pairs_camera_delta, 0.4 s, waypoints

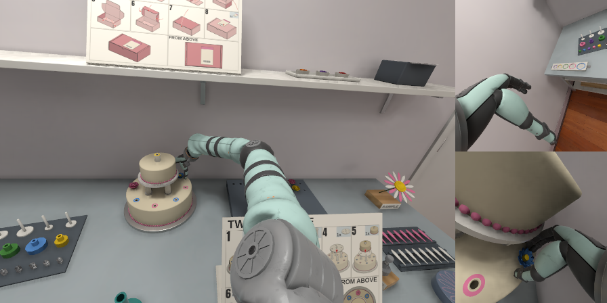R -207 101 840, -8 87 48, -84 -32 43, 42, tips 13 12 105, 20 66 106, 5 66 105. L -493 193 -206, -8 87 48, 91 27 -32, 81, tips 13 10 103, 18 -89 104, 3 -90 105. Base. Head -66 27. Camera 615, 8 -87 -48

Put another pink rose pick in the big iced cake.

R: position x=+0 y=-2 z=-1 grip=+5 thumb thumb_x=+0 thumb_y=-2 thumb_z=+0 index index_x=+0 index_y=+3 index_z=+0 middle middle_x=+0 middle_y=+2 middle_z=+0 | L: position x=+0 y=+0 z=+0 | base forward=+0 left=+0 turn_left=+0.0 | head pan=+0.1 tilt=+0.0
